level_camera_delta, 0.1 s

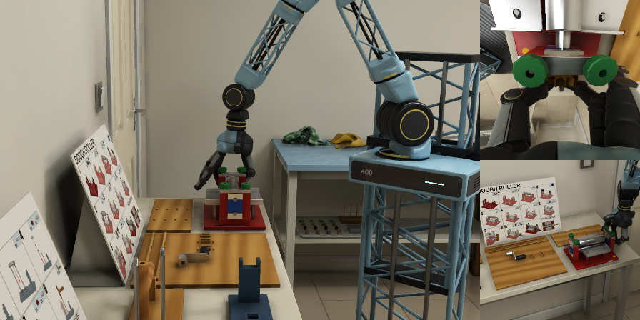R -20 481 1846, -7 100 -2, -100 -7 -3, 15, tips 0 -22 175, 30 102 174, 0 17 178, -30 95 176. Base. Camera 1404, 0 21 98, 100 -2 0

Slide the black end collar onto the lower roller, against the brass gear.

R500499494500500500485t500512496i500506496m500481492r500500500 B500500500
